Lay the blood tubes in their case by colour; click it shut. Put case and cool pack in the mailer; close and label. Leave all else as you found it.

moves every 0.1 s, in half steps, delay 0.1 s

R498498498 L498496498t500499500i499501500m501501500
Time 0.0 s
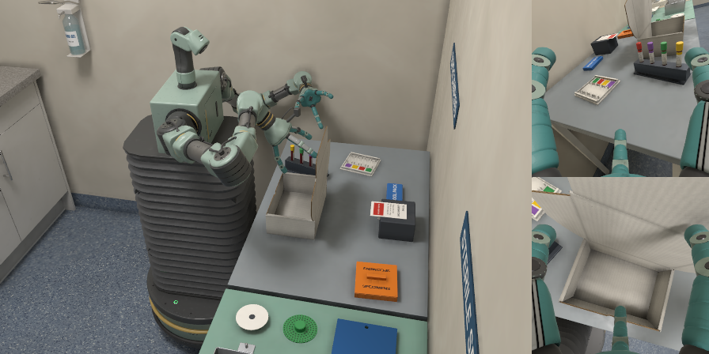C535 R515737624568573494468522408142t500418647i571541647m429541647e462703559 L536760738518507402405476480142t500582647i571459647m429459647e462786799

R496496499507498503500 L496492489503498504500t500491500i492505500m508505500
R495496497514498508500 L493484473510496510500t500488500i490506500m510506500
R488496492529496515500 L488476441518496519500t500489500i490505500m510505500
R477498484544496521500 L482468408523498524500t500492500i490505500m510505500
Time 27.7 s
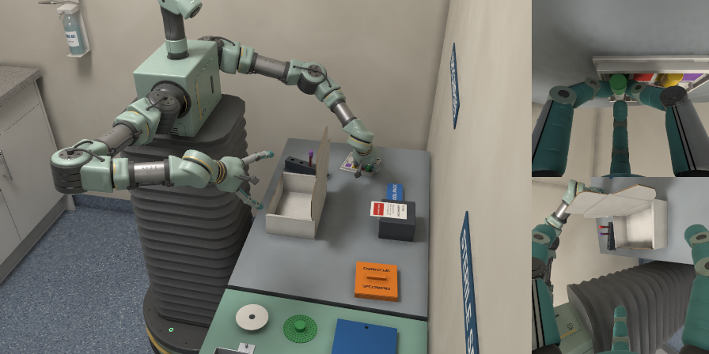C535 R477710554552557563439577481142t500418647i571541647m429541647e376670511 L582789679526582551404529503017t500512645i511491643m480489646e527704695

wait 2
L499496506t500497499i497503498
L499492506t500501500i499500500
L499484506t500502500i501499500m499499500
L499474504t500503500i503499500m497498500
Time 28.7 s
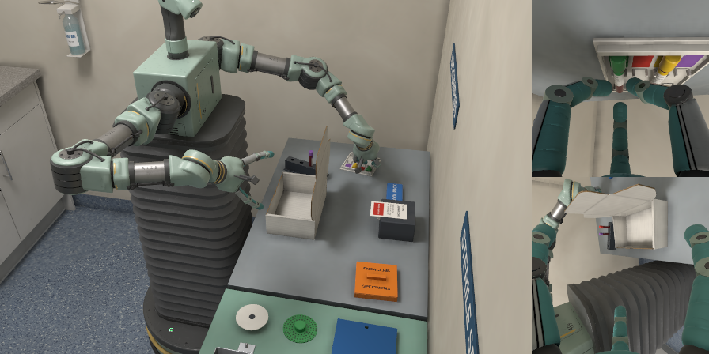C535 R477710554552557563439577481142t500418647i571541647m429541647e376670511 L582784680526582551404529503024t500516646i514489643m478487646e528700697

L495466497i504500502m502501500
Li503500502
Lt500501501i503500502
hold
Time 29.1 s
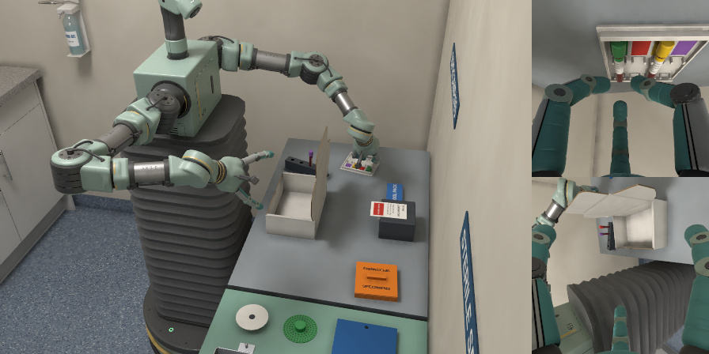C535 R477710554552557563439577481142t500418647i571541647m429541647e376670511 L582779679526582551404529503028t500522646i518489646m480488646e529696698

L498496502
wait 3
L494486503493498495500
L491474508482496491500
L479460518467490485500
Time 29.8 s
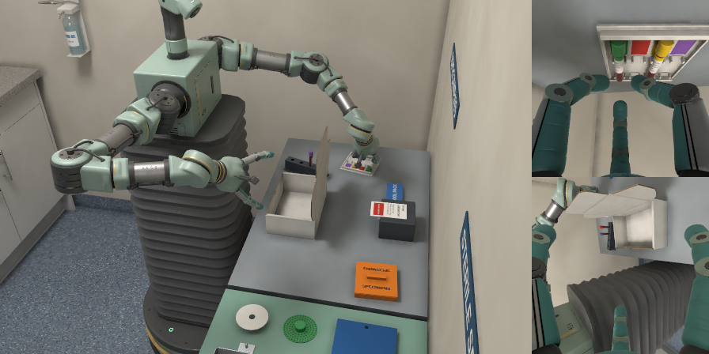C535 R477710554552557563439577481142t500418647i571541647m429541647e376670511 L582778679527582550404529502029t500523647i520489647m480488646e529695698

L462450529453484484500
L442446543442478482500
L426446552436472483500e456490690
L413454558432468485500e436504694
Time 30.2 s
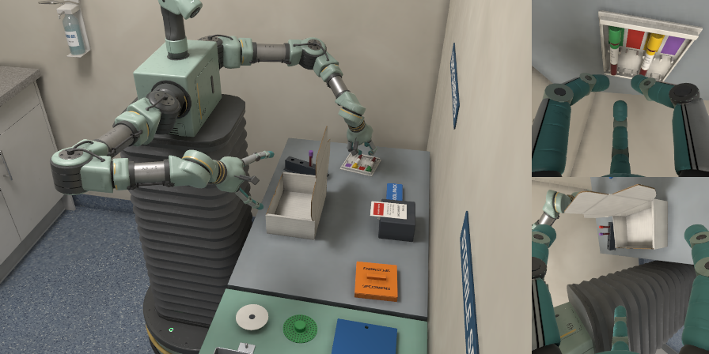C535 R477710554552557563439577481142t500418647i571541647m429541647e376670511 L576772682531590532408537487029t500523647i520489647m480488646e528690717

L405460561434464491500
L403468564432460496500
L401474562433458501500
L403478562436456505500
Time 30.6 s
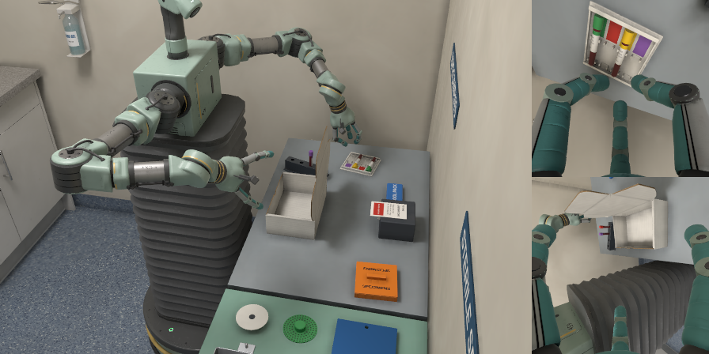C535 R477710554552557563439577481142t500418647i571541647m429541647e376670511 L562766690532594505415531457029t500523647i520489647m480488646e517690746

L405482559437456511500
L408486557440456515500
L412490554440454519500
L417492549441454524500
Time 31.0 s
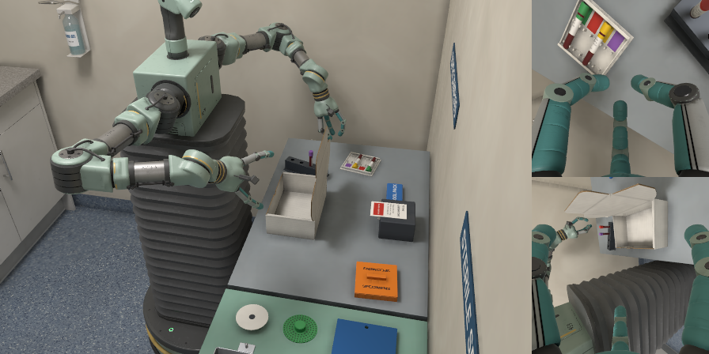C535 R477710554552557563439577481142t500418647i571541647m429541647e376670511 L548764699529594481428509432029t500523647i520489647m480488646e499692768

L420492544444454528500
L428494539445454532500
L433494536447456536500
L440494531450456539500
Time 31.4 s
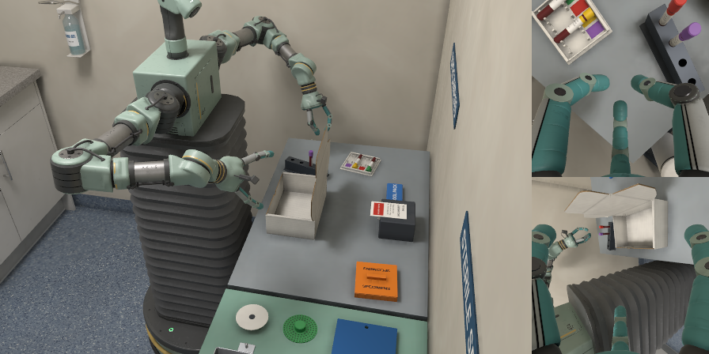C535 R477710554552557563439577481142t500418647i571541647m429541647e377670511 L536763704523589460447477418029t500523647i520489647m480488646e482690780

L446494528452456541500
L453494520455458544500
L458494515455458546500
L465494508458458550500
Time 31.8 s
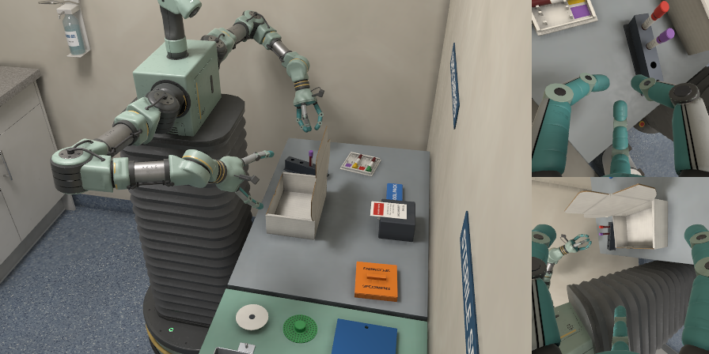C535 R477710554552557563439577481142t500418647i571541647m429541647e377670511 L527762708515579441479444420029t500523647i520489647m480488646e471685786

L470494503460460552500
L479494498463460555500
L484494493463462557500
L491492483466462559500
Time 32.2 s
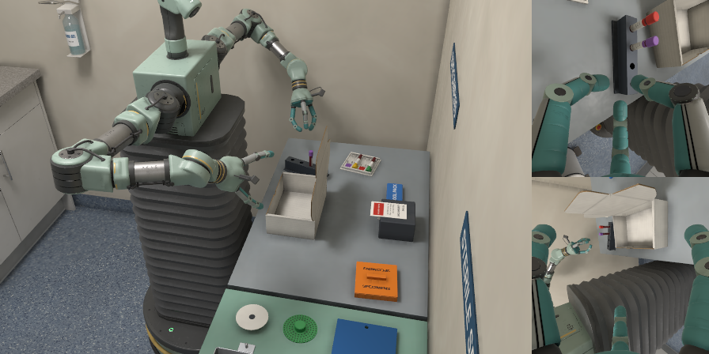C535 R477710554552557563439577481142t500418647i571541647m429541647e377670511 L523762708509571430509429430029t500523647i520489647m480488646e469684786

L496492476468464560500
L503494469470464562500
L510496462473464564500
L514502453477464565500
